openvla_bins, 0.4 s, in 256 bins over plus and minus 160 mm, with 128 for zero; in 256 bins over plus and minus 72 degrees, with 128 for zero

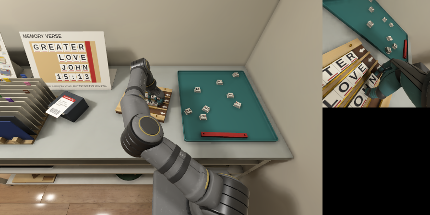R -32 -29 761, -28 53 80, 93 35 9, 26, tips 13 13 104, 13 66 105, 5 36 62. Base. Head 0 53. Camera 634, 0 -61 -79

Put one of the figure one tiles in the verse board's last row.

137 115 112 128 126 124 106 128 128 128 128 128 128 128 128 128 128 128 128 128 128
